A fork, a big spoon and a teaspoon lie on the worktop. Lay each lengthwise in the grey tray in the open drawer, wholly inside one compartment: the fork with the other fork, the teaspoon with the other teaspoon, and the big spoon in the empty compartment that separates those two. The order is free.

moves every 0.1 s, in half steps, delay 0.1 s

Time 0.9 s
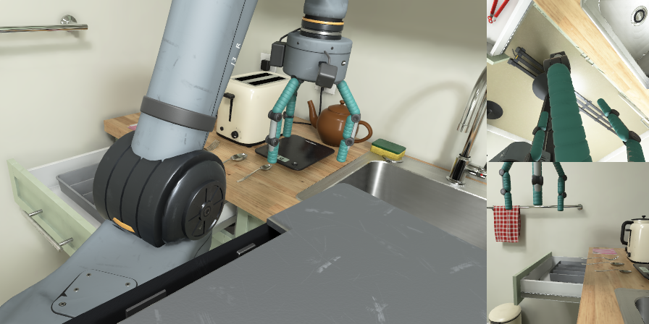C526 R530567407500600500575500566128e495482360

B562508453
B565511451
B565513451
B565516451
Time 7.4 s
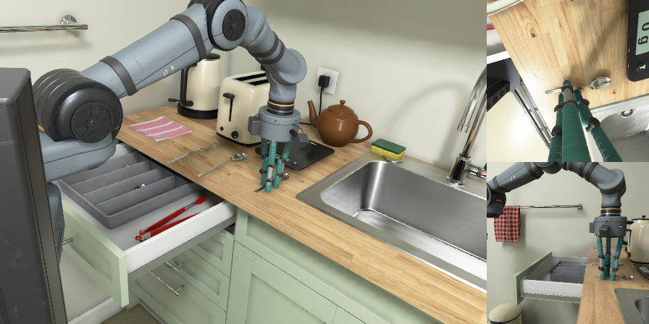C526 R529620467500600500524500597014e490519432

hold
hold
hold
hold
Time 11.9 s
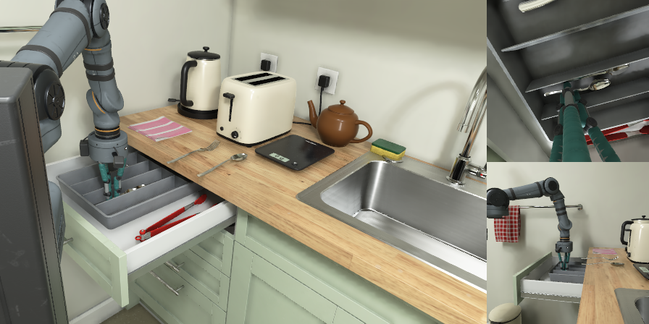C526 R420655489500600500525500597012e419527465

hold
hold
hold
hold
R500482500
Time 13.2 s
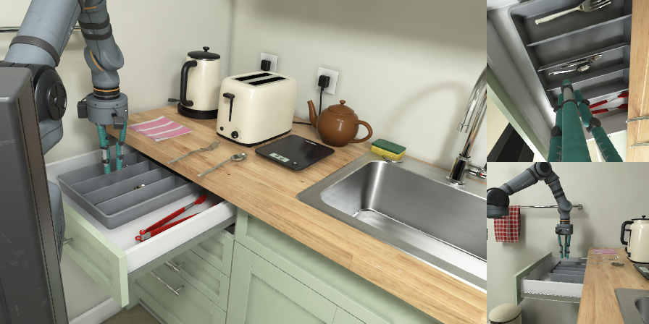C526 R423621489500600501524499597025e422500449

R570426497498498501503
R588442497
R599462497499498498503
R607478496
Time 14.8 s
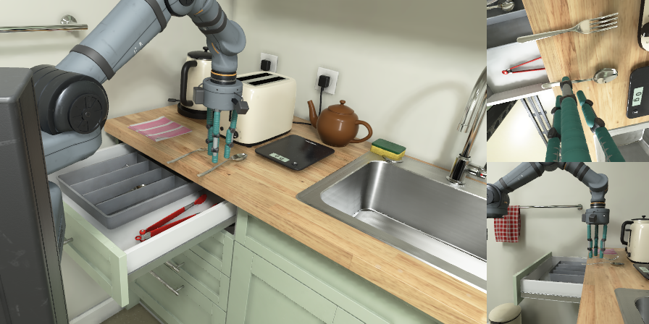C526 R494610486500600500520500598037e466508442

hold
R499514503
R501528504500502500500
R501536504
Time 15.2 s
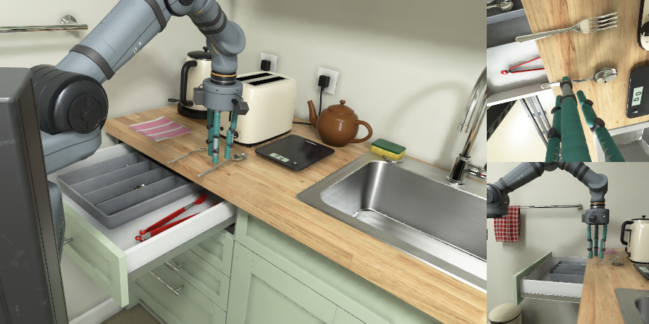C526 R494612486500600500520500598037e466509443

R501538502500502500500
R500530500
R500520500
R500510500
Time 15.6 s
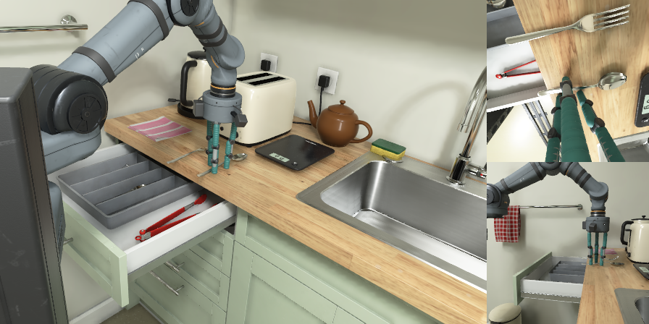C526 R494619486500600500521500598037e467513445

R500506500500500500490
R500506500500500500463
hold
hold
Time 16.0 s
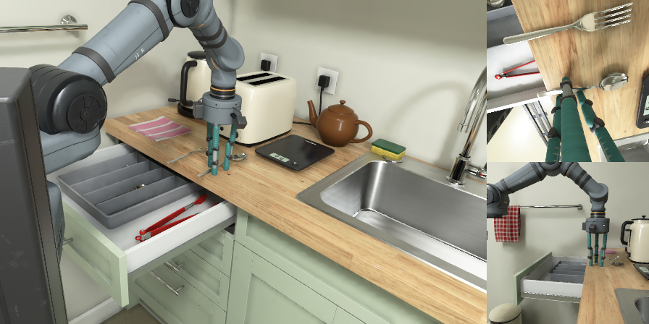C526 R494619486500600500521500598031e468513445

hold
hold
hold
hold
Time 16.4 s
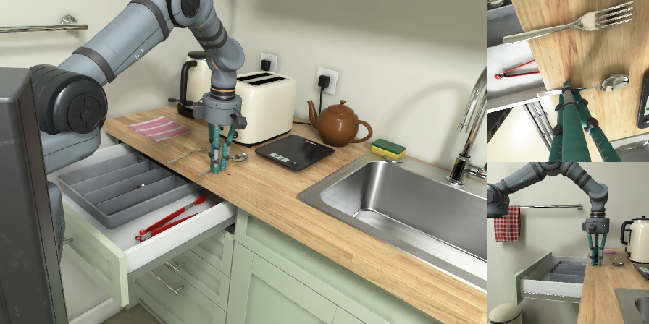C526 R494620486500600500521500598016e468513445

hold
hold
R499484503
R496466501
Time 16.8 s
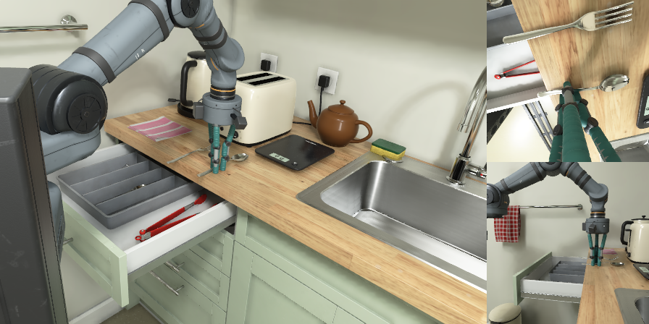C526 R494619486500600500521500598016e467512444

R482448498
R464444496
R437460496
R411482497500498500500
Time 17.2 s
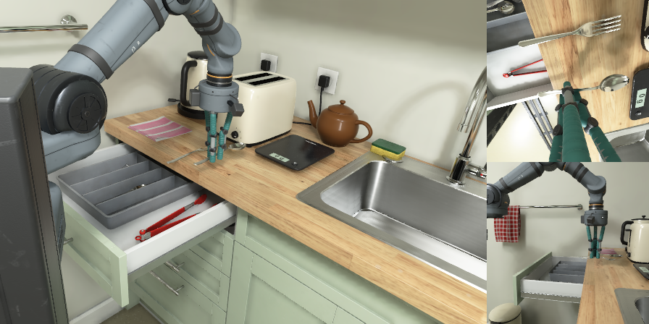C526 R488609486500600501521499598016e461504441

R401496497
R393498495498498501500
R395500494
R395502494
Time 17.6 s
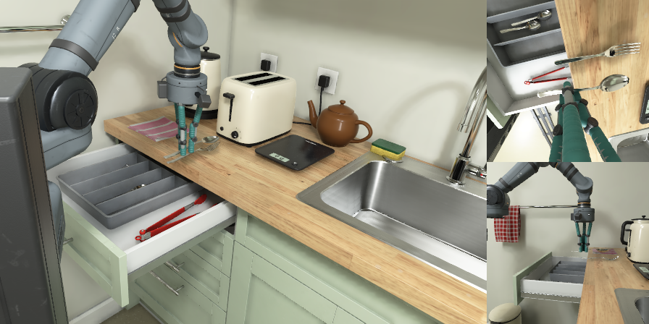C526 R466607485501600500520499598016e446497441

R395504499
R394510501500498500500
R398520506
R401530514499498503500
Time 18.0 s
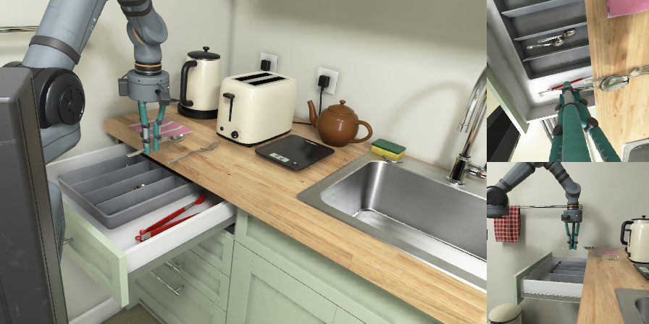C526 R443609485501600500519500598016e431495443

R407540520499498503500
R414550526
R420560532502498499500
R431564539
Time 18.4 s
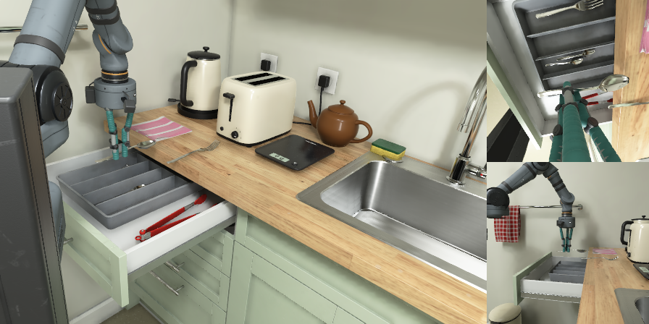C526 R422619490500600499518501598016e419503451

R441568541
R453566539
R466550530
R479532519
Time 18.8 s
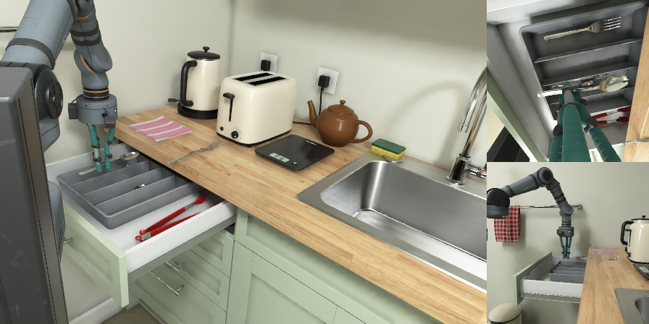C526 R411632497501600499518501598016e412514459

R491514510
hold
hold
hold
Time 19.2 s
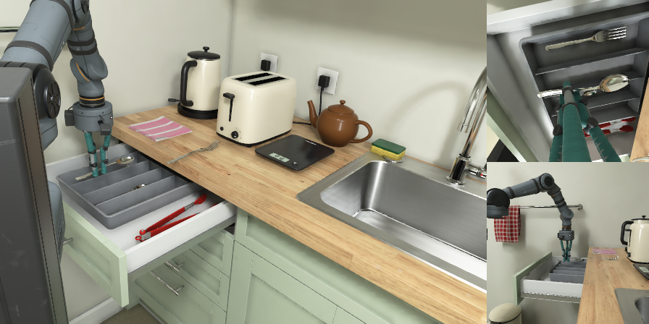C526 R408637500500600500517500598016e410518461

R502500499
hold
R502500499
R502500499
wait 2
R505512507
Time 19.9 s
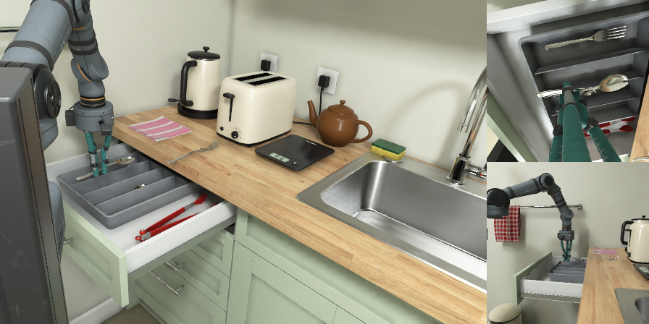C526 R408637500500600500517500598016e411518461

R507528514
R508550516
R507566512
R502564506
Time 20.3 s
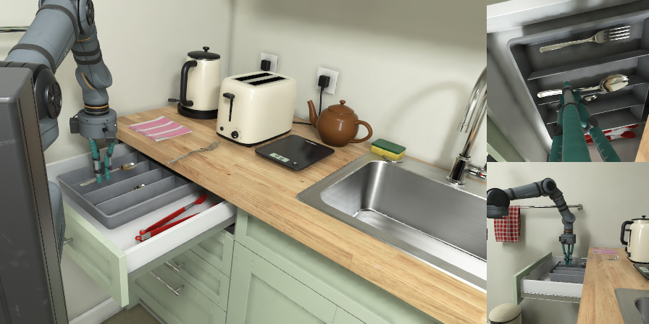C526 R410647502500600499517501598016e412528465

R501552502
R500534500
R500520500501500502510
R500510500500500500505
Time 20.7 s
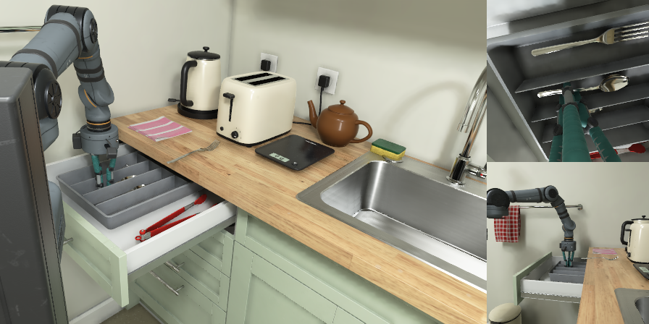C526 R410656503500600500517500598017e412535467

hold
hold
hold
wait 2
R498500501
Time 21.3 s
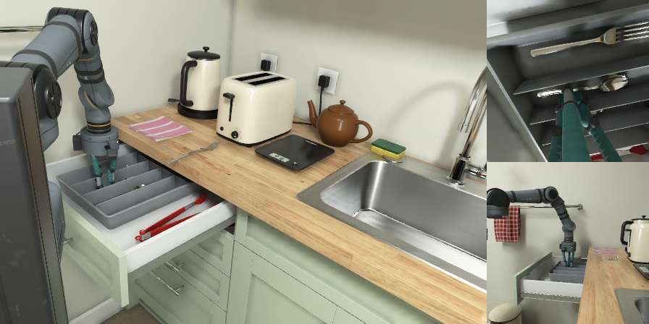C526 R410656503500600500517500598021e412535467

hold
R498500501
hold
hold
R500480500
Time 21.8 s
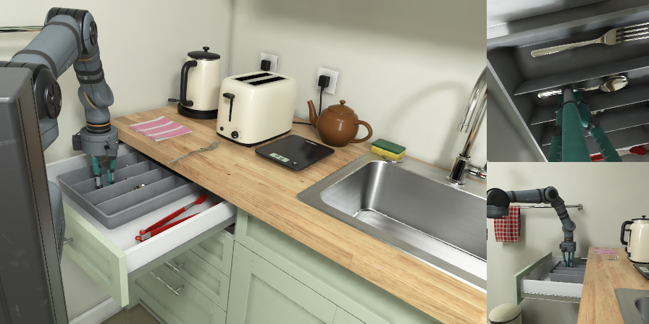C526 R410656503500600500517500598021e411535467

R500458500
R499430498
R499410498500500500503
R502398499
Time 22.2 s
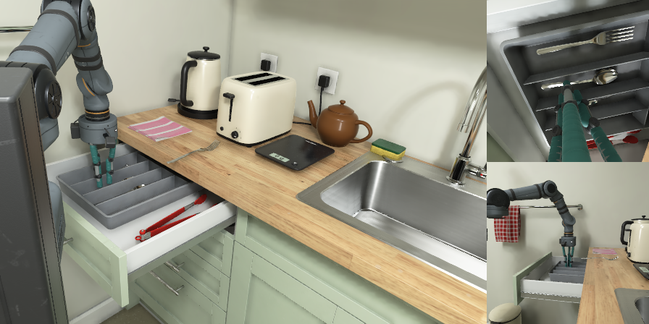C526 R410644503500600500517500598021e411527465

R508392499498500501506
R519396499
R532398499498502501503
R551410500
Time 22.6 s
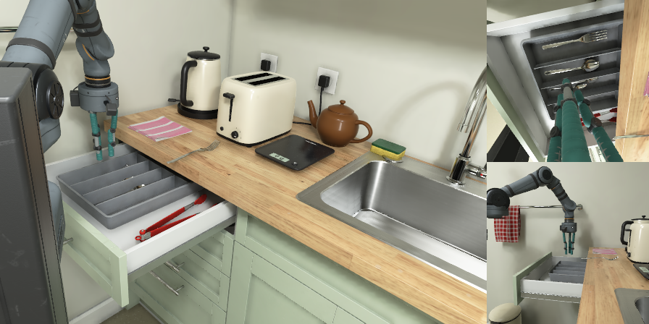C526 R413618503500600501518499598030e415508455

R571420501498502501503
R590442500
R603462500499500498503
R607482500499502498500
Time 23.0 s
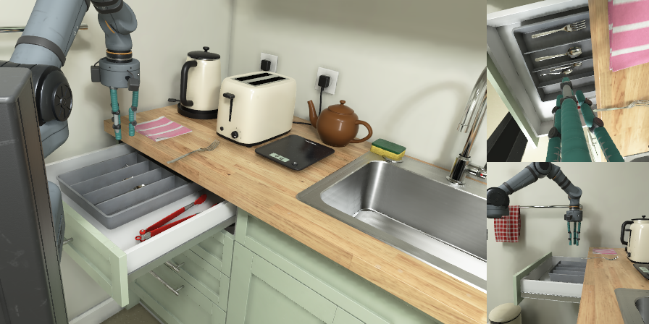C526 R432605502500600500519500598036e427503450

R608494502
R611504501
R609510500
R603516500
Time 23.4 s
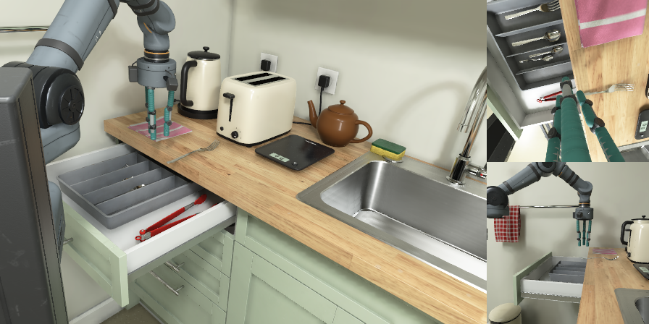C526 R456605503500600500520500598036e441507451

R591522502500502500503
R566522501
R543520501
R520512501
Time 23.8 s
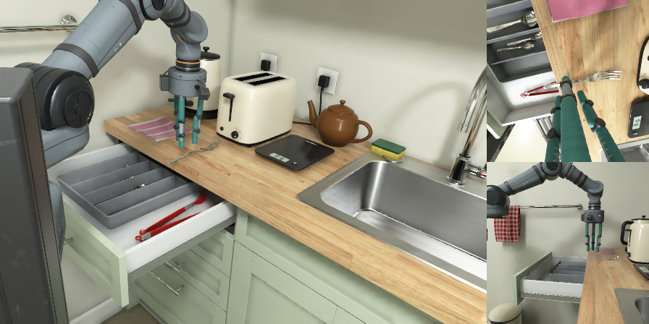C526 R471610503499600499520501598039e452513452

hold
hold
hold
R501512502
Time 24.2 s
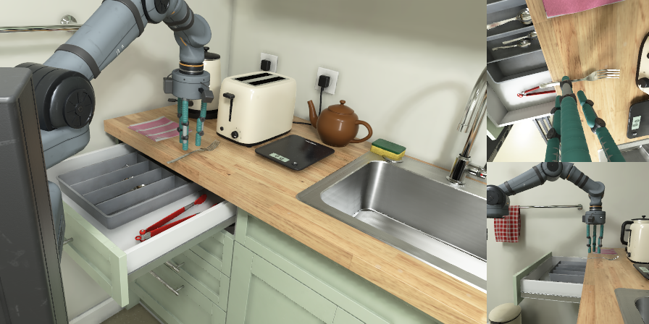C526 R472610503500600500520500598039e452513452

R503526503
R504536505
R503538503
R500530500
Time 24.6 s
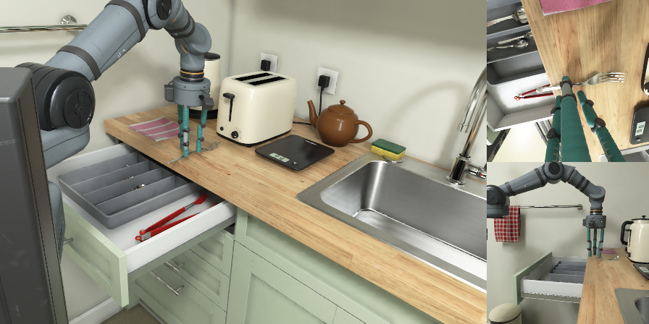C526 R473617503500600499520501598039e453517454

R499520498
R500508500502500499500
R500504500502500499461
R500504500500500500500
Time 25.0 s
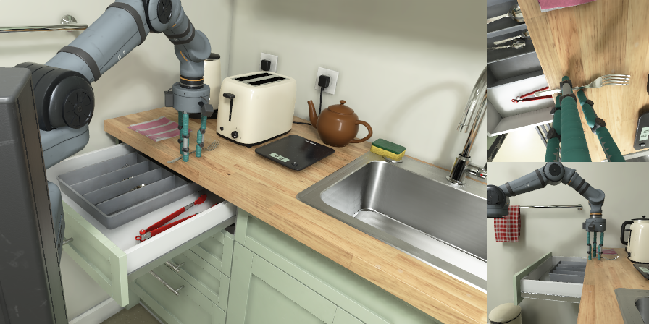C526 R473619503500600500520500598039e453518454

hold
hold
hold
hold
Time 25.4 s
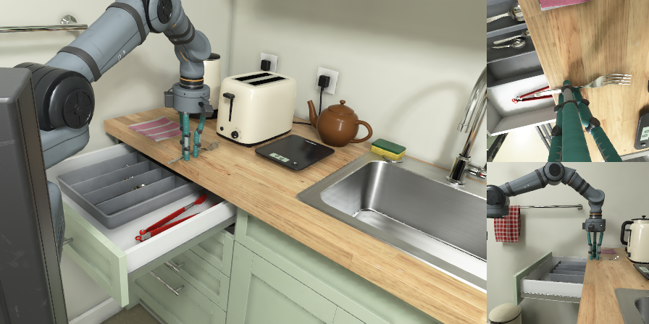C526 R473620503500600500520500598016e453518455

hold
hold
hold
hold
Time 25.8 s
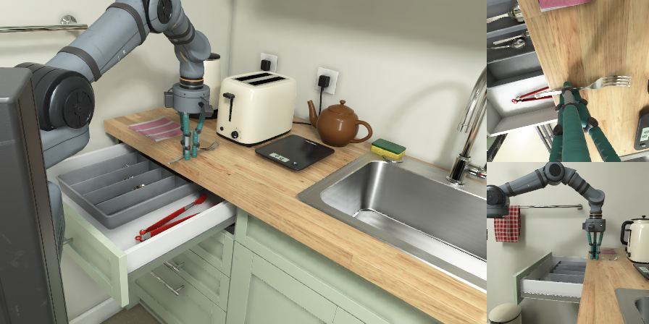C526 R473620503500600500520500598015e453518455

R498482501
R496462501
R482448496
R461444493
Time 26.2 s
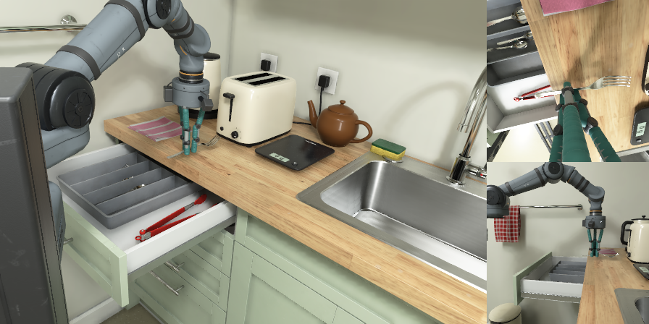C526 R471613503500600500520500598015e451514453

R432462489500502500500
R409484485
R396496484498502501500
R394500484498504501500
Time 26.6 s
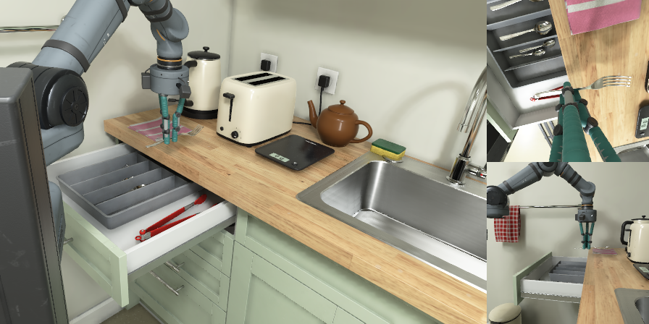C526 R453607500500600501522499598015e440504450

R392504485
R393508489498502501500
R395518494498504501500
R396528503
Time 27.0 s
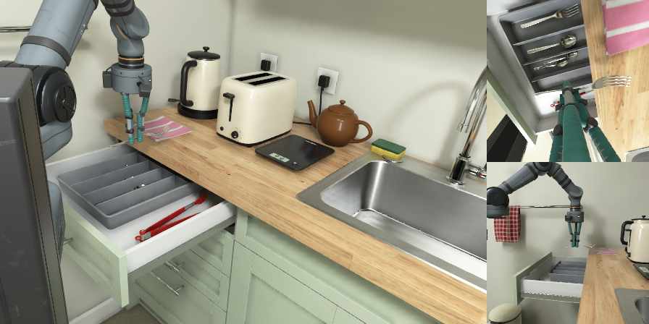C526 R429609498500600500525500597015e425502450

R402540511501502502500
R406550518
R417560529500502500500
R426566536502504499500
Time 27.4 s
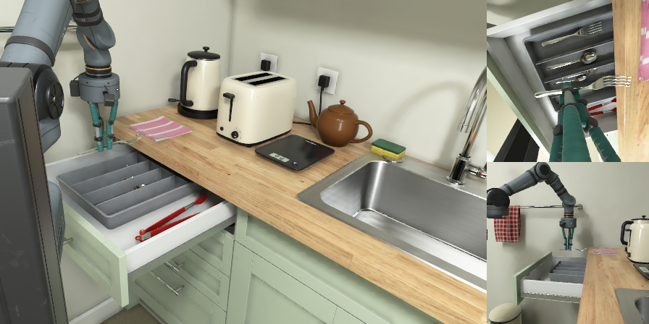C526 R409620502500600499526501597015e411510456

R438570540503502501500
R451568540
R467552532503500501500
R478536521
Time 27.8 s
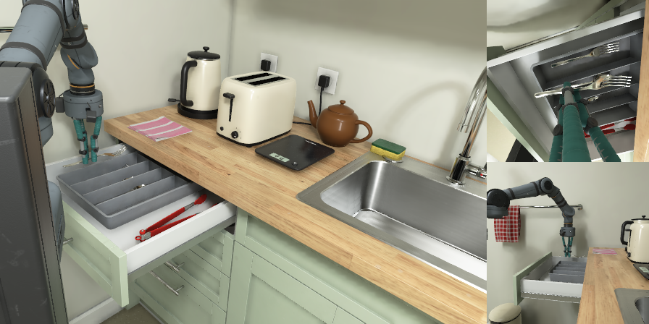C526 R397635509500600499527501596015e403525463

R492516512
hold
hold
hold
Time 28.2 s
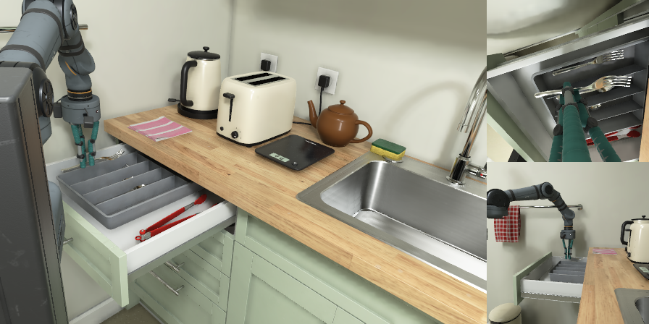C526 R396637511500600500527500596015e403528464

hold
hold
R505510509
R511524517
R511546519
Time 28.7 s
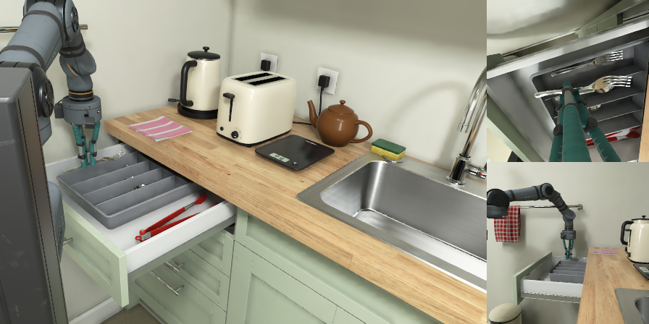C526 R397639513500600500527500596015e403531465

R511560517
R506558511
R501548504
R498534501
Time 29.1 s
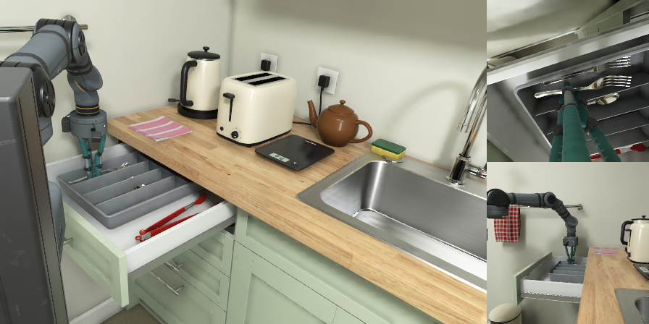C526 R398651515500600499527501596015e404543467

R498522501502500499510
R501508502502500499505
R500502500500500500500
hold
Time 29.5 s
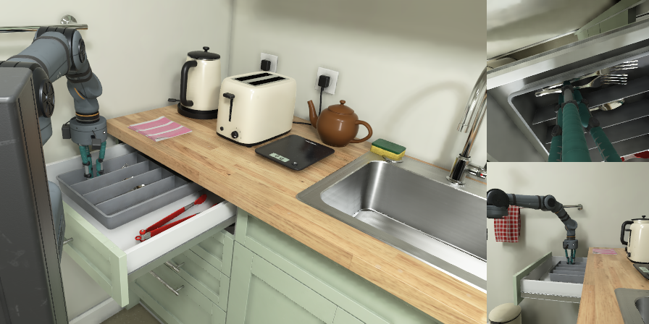C526 R398654515500600500527500596020e404546467

hold
hold
R500484500
R500464500
R500438500
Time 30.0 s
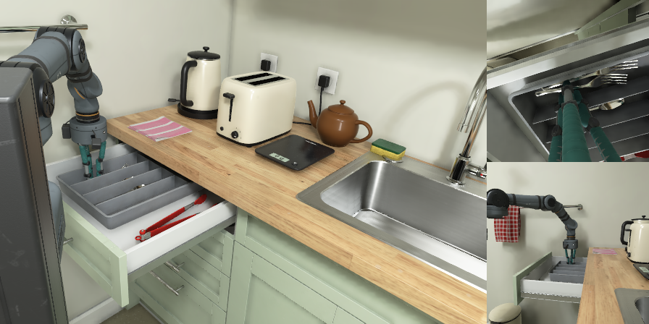C526 R398652515500600500527500596020e404542467

R501420497500500500513
R503408490
R506404483498500501526
R510406470
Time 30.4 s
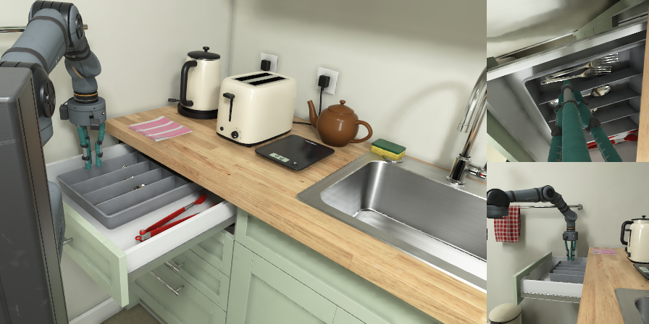C526 R398637514500600501527499596025e405530465

R517412455497500499528
R522422440
R527434430497500499522
R528448427e511428445
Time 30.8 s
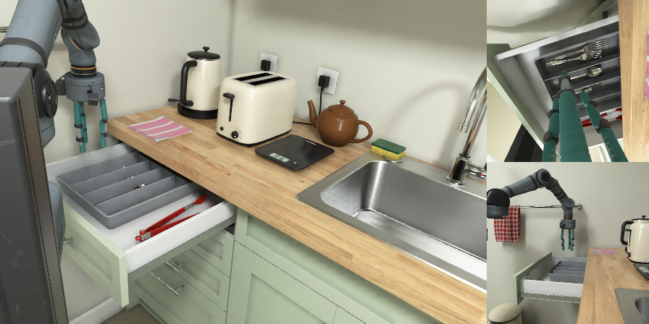C526 R403615503500600501527499596064e409505453

R528458432498500501509
R520470445
R514482465
R509492484
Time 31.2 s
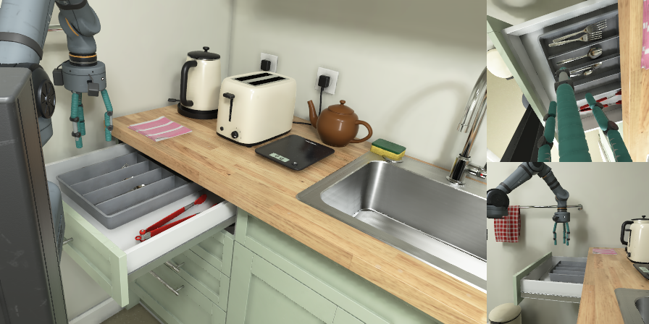C526 R408607490500600501527499596077e411495443

hold
hold
hold
hold
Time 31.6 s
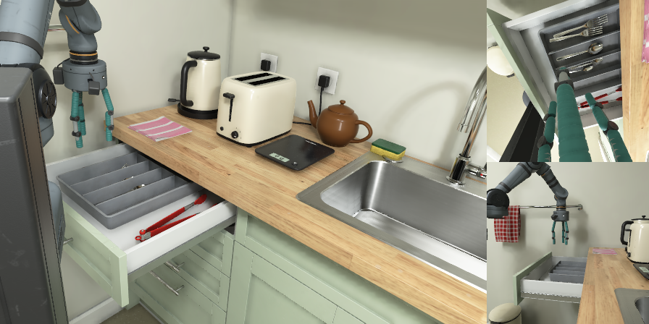C526 R409606489500600500527500596077e411495443

hold
hold
hold
hold
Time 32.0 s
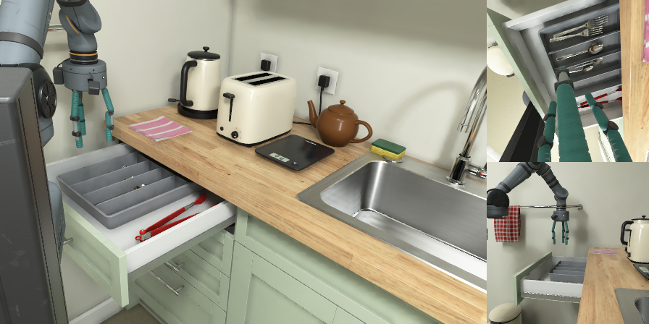C526 R409606489500600500527500596077e411495443

hold
hold
hold
hold
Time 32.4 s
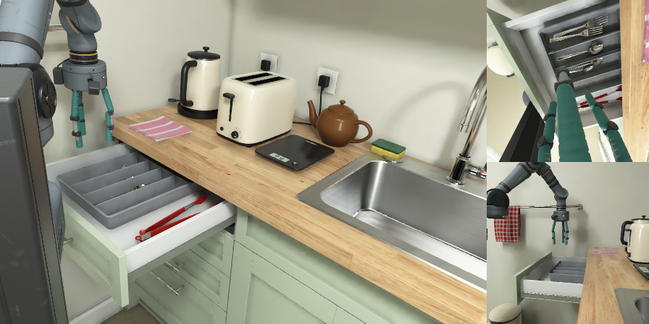C526 R409606489500600500527500596077e411495443

done
